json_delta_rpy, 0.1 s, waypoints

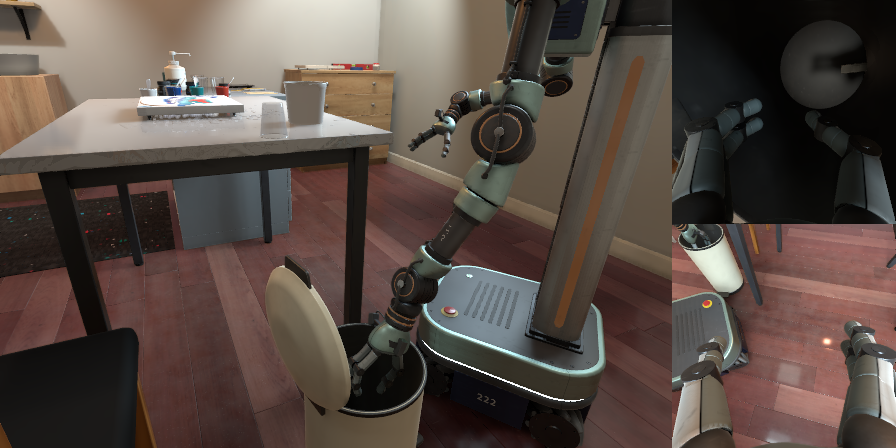R 400 -327 608, 26 69 -67, 94 -33 3, 126, tips 0 -75 146, 12 74 147, -12 74 147. L 209 506 283, 19 37 -91, -56 -72 -41, 48, tips 0 33 145, 12 -32 147, -12 -32 146. Camera -26 1046 896, 47 -79 -39, -86 -52 2

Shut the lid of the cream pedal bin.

{"right": {"position": {"x": 0.1, "y": 0.2, "z": 0.1}, "rotation": {"roll": 0.0, "pitch": -0.1, "yaw": 0.0}}, "left": {"position": {"x": 0.4, "y": 0.4, "z": 1.3}, "rotation": {"roll": 0.0, "pitch": 0.1, "yaw": -0.5}, "thumb": {"thumb_x": 0.0, "thumb_y": -0.3, "thumb_z": 0.4}, "index": {"index_x": 0.0, "index_y": 0.8, "index_z": 0.4}, "middle": {"middle_x": 0.0, "middle_y": 0.2, "middle_z": 0.5}}}
